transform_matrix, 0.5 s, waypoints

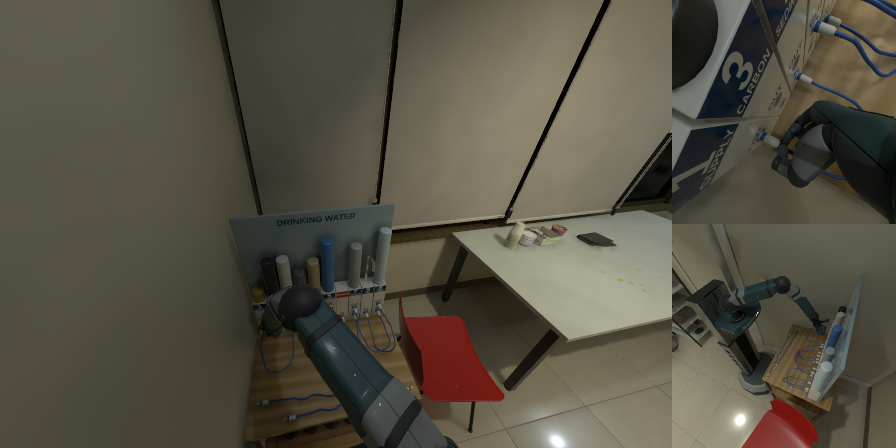R 630 359 885, 41 73 -55, 5 -62 -79, 0, tips 18 39 106, 19 54 108, 7 45 62. Camera 22 156 1775, 83 -16 -54, -19 -98 0
matrix: 0.911 0.055 0.409 0.630 -0.291 -0.616 0.732 0.359 0.292 -0.786 -0.545 0.885; gripper: 0.000; thumb: 0.018 0.039 0.106; index: 0.019 0.054 0.108; middle: 0.007 0.045 0.062

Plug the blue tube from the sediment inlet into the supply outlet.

matrix: 0.908 0.060 0.415 0.631 -0.296 -0.609 0.736 0.356 0.297 -0.791 -0.535 0.885; thumb: 0.020 0.053 0.097; index: 0.022 0.040 0.099; middle: 0.007 0.044 0.063
